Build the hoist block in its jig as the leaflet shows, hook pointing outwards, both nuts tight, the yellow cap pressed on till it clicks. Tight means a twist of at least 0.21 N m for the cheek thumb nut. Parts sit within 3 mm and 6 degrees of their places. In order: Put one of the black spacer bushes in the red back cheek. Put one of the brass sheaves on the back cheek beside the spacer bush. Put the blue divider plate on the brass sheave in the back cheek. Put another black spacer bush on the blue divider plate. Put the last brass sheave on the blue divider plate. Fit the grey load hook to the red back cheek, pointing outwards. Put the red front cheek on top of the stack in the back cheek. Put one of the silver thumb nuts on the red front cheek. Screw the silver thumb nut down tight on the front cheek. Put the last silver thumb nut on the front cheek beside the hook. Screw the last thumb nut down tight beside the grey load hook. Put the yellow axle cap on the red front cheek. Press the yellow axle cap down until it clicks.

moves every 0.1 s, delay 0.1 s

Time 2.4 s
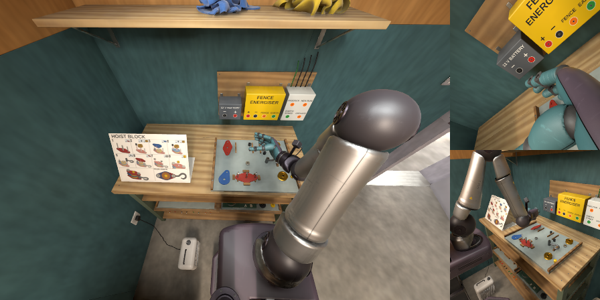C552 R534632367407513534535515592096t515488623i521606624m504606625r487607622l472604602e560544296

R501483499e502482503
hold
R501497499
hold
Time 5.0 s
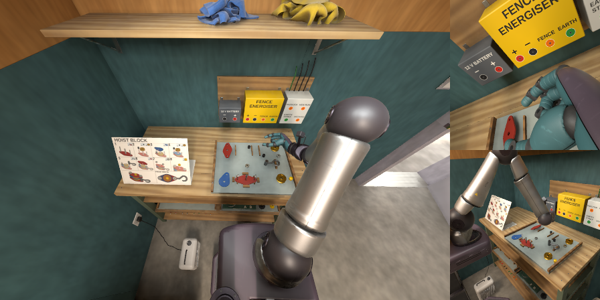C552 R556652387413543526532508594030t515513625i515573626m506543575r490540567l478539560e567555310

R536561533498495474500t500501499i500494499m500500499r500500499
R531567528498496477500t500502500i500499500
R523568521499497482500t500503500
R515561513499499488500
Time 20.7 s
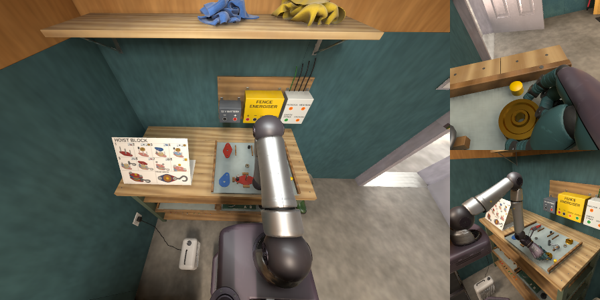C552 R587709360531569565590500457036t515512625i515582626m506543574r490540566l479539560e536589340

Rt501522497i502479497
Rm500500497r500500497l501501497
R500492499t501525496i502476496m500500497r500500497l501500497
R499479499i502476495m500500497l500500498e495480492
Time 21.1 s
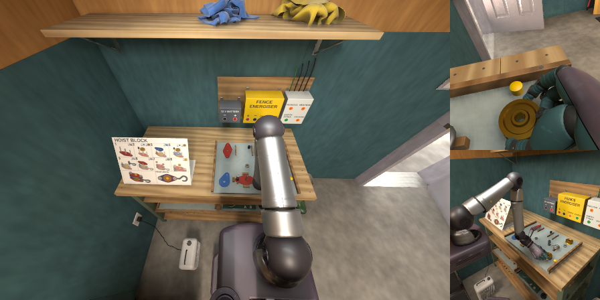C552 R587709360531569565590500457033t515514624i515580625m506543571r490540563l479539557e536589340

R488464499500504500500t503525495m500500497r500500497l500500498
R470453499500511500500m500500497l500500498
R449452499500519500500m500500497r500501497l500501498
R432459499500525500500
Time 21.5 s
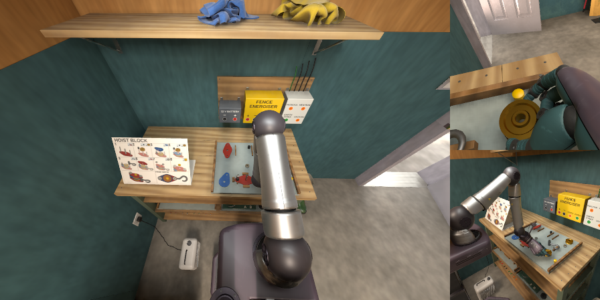C552 R583700360534569564589500453033t514514624i514580625m506543567r490540559l479540554e533580336

R421470498500529500500t502524495m500500497l500501498
R415480498500531501500m500501498r499501499
R413488497500532501500
R413494498500532501500
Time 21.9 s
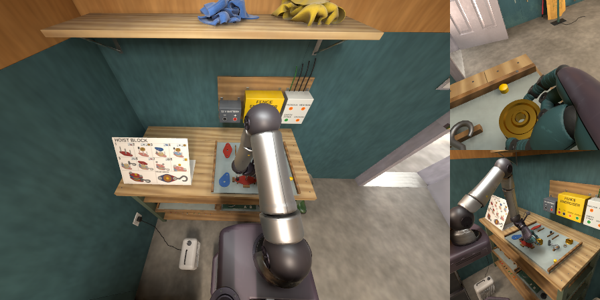C552 R562689360551569552571500430033t515514624i514580625m506544564r490541557l478541552e525572330

R421501497499529501500m500501499r500501499l500501499
R437508498499523500500
R458510498499516500500
R478508498
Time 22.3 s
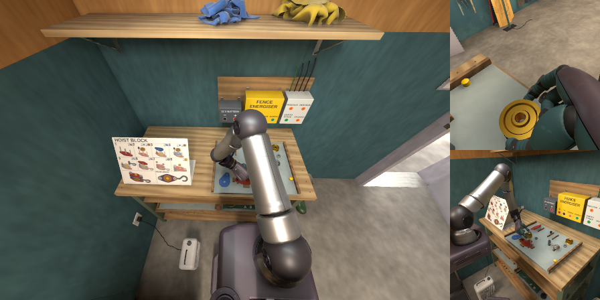C552 R537688358564569533545500411034t515514624i514580625m506545563r490542556l478542551e518579333

hold
hold
hold
hold
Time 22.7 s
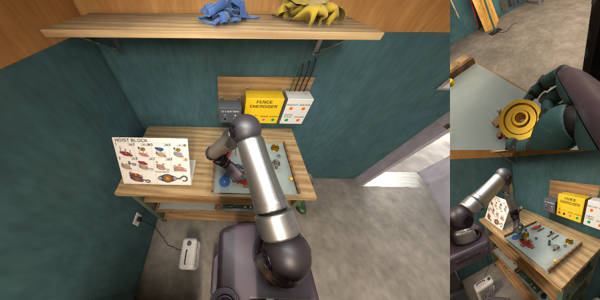C552 R531690358567569527538499408034t515514624i514580625m506545563r490542556l478542550e516584334

R502499500501500501500
R503499501502500502500
R503500501
R502503501
R501505500
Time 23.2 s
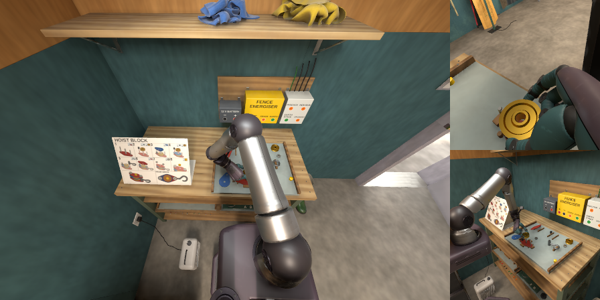C552 R531691358566570528538501408034t515514624i514580625m506545563r490542556l478542550e517583334

R501506499501500500500
R501505499
R501505499
R501505499t501525496r500501500
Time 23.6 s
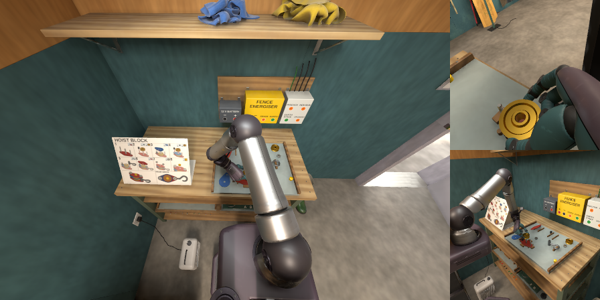C552 R531693359566570529538502408034t515514624i514580625m506545563r490542556l478542550e516584335

R500505499
R500504499
R500503499
hold
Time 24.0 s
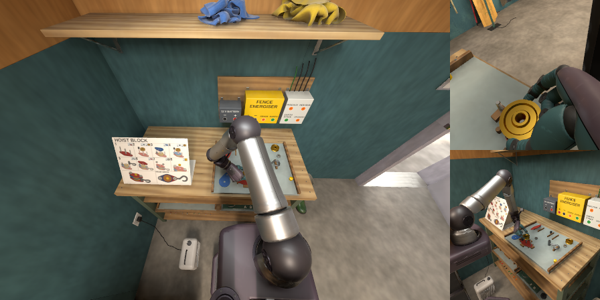C552 R531695359566569529538502408034t514514625i514580625m506545563r490543556l478542550e516586335

hold
hold
R501502498
R501507498
R501513499
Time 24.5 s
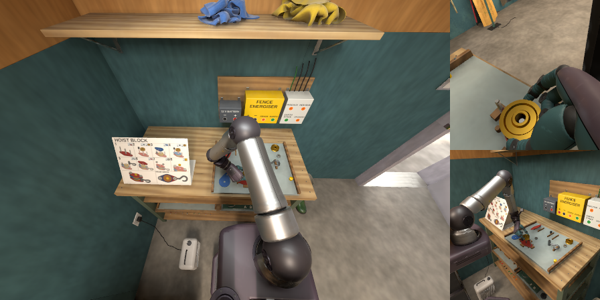C552 R531695359566570529538502408034t514514625i514580625m506545563r490543556l478542550e516587335

R501517499
R501520499
R501520499
R501519499
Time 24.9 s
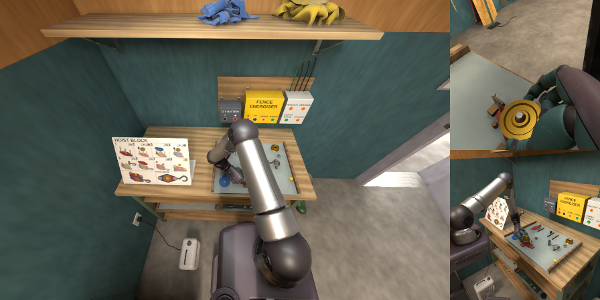C552 R531701359566569529538502408034t514514625i514580625m506545563r490543556l478542550e515591337

R501516499
R501511499
R500507498
R500503499
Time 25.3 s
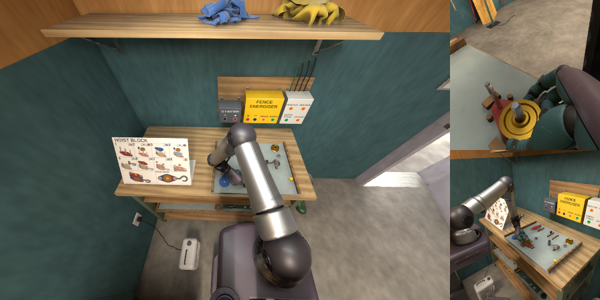C552 R532707359566569529538502408034t514514625i514580625m506545563r490543556l478542550e514596338

hold
hold
R501499499
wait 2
Rt502513499i502488499
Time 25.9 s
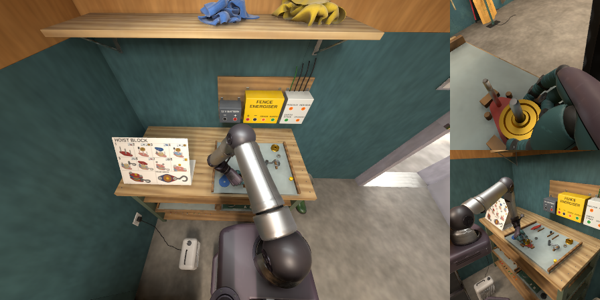C552 R531708359566569529538502408034t514514625i514579625m506545563r490543556l478542550e514597338

Rt500501500i500500501
R501498499t500498500i500502500
R501496499t500496500i499504500
R501486499t501493499i500507499m500499503r500499502l500499501
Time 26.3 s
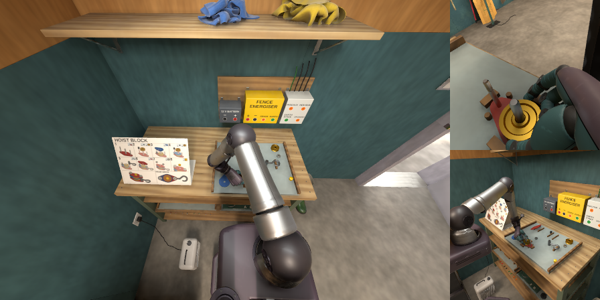C552 R531707359566569529538502408037t513511625i514582626m506545563r490543556l478542550e514597338

R500474499m500499506r500500504l501498505
R498456498500497501500t501497500i501502500r500499504l500499504
R494446497499491501500t501500500m500500506r500497504l501498504
R483451495498477503500m500500505r500498504l500499504
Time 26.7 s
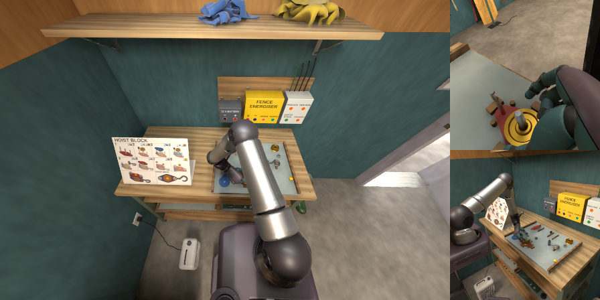C552 R531698359565570530540502408045t514506624i515587625m506544568r490542560l478540554e515591337

R471465493496463505500m500499505r500498504l501499504
R462481492494453506500t500501500r500500502l500501503
R458492492493448505500r500500502l500500502
R457501493492447504500l500500501
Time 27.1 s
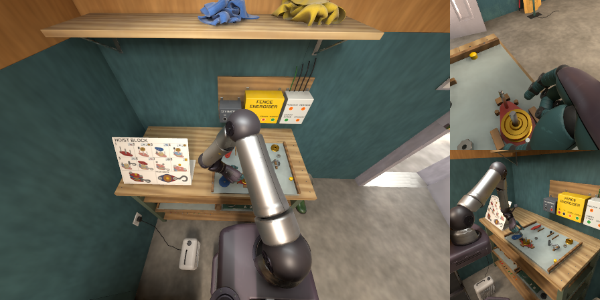C552 R521688358545575549572502431043t515507624i515586625m506543574r490540564l479539559e513576329

R458508494491447503500r500500502
R458519495491447502500
R461527495491450501500
R470534495493463500500
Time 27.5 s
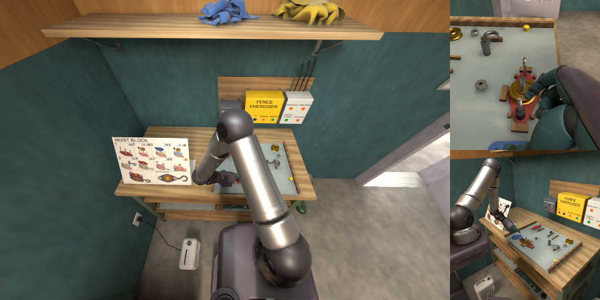C552 R506691357510581558599500483043t515507624i515586625m506543574r490540566l478539559e507571323

R482534496496477500500
R492525498
hold
hold
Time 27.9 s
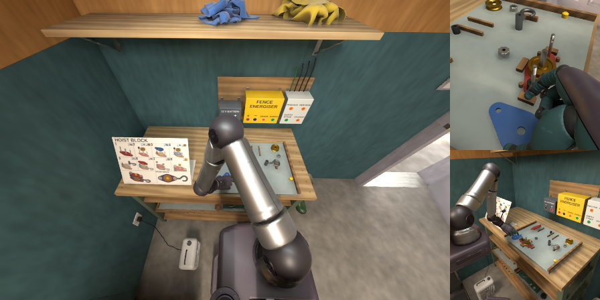C552 R499701356495584554599499510043t515507624i515586625m506543574r490540566l478539559e501576324

hold
hold
R501500499
R501502499
R502504500
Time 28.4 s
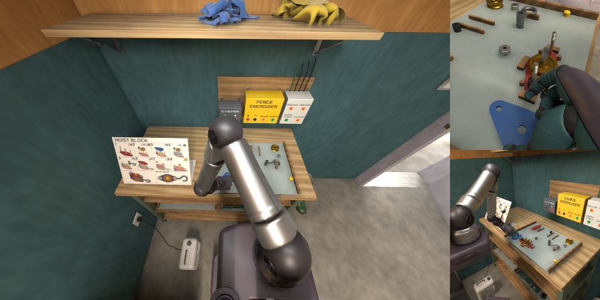C552 R499702356494584555599500510043t515507624i515586625m506543574r490540566l478539559e501577324

R502506500
R501506500
R501507499
R500507499
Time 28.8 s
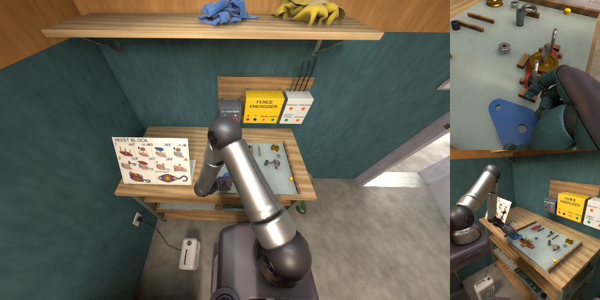C552 R499704356495584555599500510043t515507624i515586625m506543574r490540566l478539559e500579325

R501507499499500500500
R501507499
R501505499
R501504499
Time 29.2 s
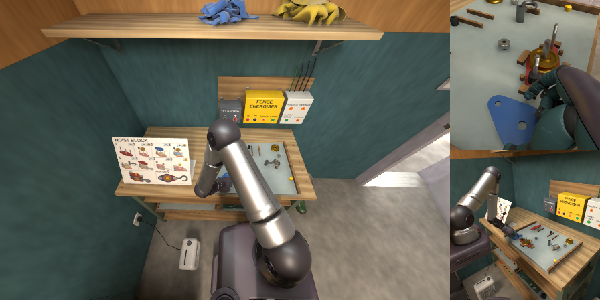C552 R499707356495584554599500510043t515507624i515586625m506543574r490540566l478539559e500581326

R501504499
R501505499
R501506499
R501505499
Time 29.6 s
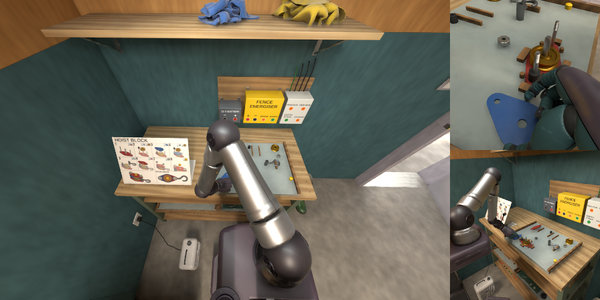C552 R499708356495584554599500510043t515507624i515586625m506543574r490540566l478539559e499583326

R501505499
R501504499
R501504499
R501503499
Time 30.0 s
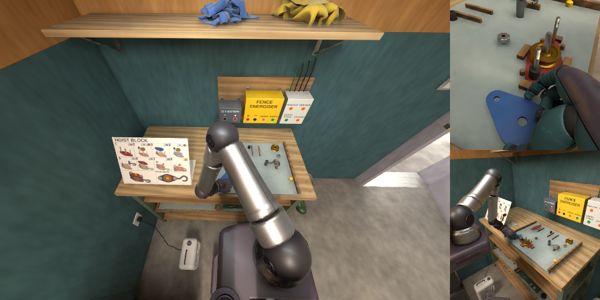C552 R499710356495584554599500510043t515507624i515587625m506543574r490540566l478539559e498584327

R501503499
R501499499
R501499499500500500500
hold
Rt499500500
